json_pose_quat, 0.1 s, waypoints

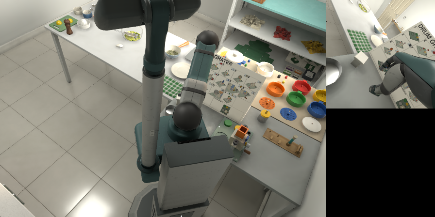R 487 -212 971, -3 -8 -100, 93 -37 0, 37, tips 16 11 124, 15 82 125, 6 44 74. Base. Camera -472 267 2150, 60 -19 -78, -21 -98 7
{"arm": {"position": [0.487, -0.212, 0.971], "rotation": [0.023, 0.826, 0.562, -0.033], "gripper": 0.037, "thumb": [0.016, 0.011, 0.124], "index": [0.015, 0.082, 0.125], "middle": [0.006, 0.044, 0.074]}, "base": [0.000, 0.000, 0.000]}

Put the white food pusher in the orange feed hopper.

{"arm": {"position": [0.532, -0.182, 0.958], "rotation": [0.008, 0.819, 0.573, -0.015], "gripper": 0.036}}
